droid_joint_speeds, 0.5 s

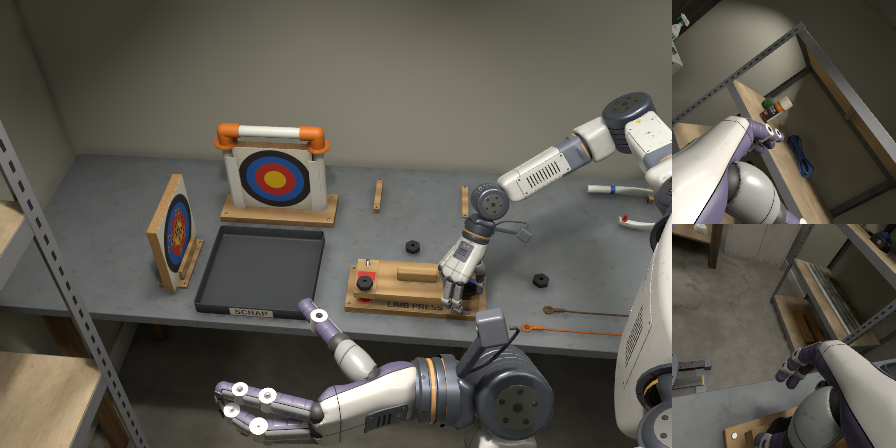R joints 51 71 -82 106 104 -40 -45, 414 -266 901, -13 5 -99, 43 90 -1, 57, tips 19 6 124, 24 78 125, 7 79 125, -10 40 65, -22 40 59. L joints 64 58 -3 128 27 -93 126, 496 403 1554, 96 -26 9, -26 -97 0, 96, tips 15 12 123, 21 -106 124, 4 -106 125, -13 -107 122, -28 -104 102. Torso joints 810. Base. Camera 278 735 2091, 28 -66 -70, -93 -36 -4

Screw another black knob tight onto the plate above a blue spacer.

[0.10, -0.08, -0.06, -0.14, 0.10, -0.04, -0.08, 0.59, -0.007, 0.011, -0.002, 0.000, 0.000, 0.000, 0.000, 0.000, 0.000, 0.000, 0.001, 0.002, 0.000, 0.000, 0.000, 0.03, 0.00, -0.01, 0.01, 0.00, -0.02, 0.00, 0.00, 0.000, 0.000, 0.000, 0.000, 0.000, 0.000, 0.000, 0.000, 0.000, 0.000, 0.000, 0.000, 0.000, 0.000, 0.000, 0.000, 0.000, 0.000, 0.000]
